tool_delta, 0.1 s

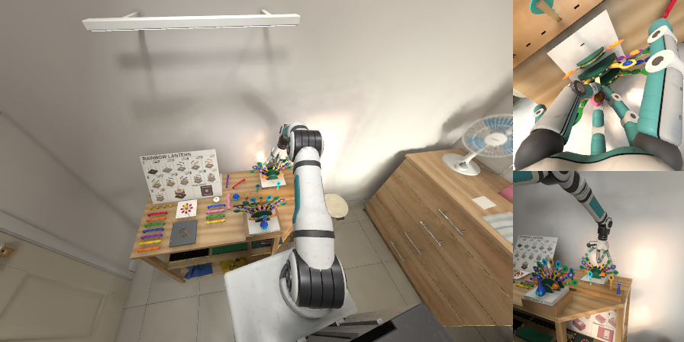R 120 801 784, -18 98 1, -24 -5 97, 2, tips 0 -8 146, 99 -32 140, 7 7 148, -6 7 149, -102 -33 138. Base. Camera 938, 0 74 67, 100 0 0

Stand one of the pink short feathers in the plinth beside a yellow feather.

R500500503499499497498t500504498i499501501m496497497r504495497l498499498 B500500500
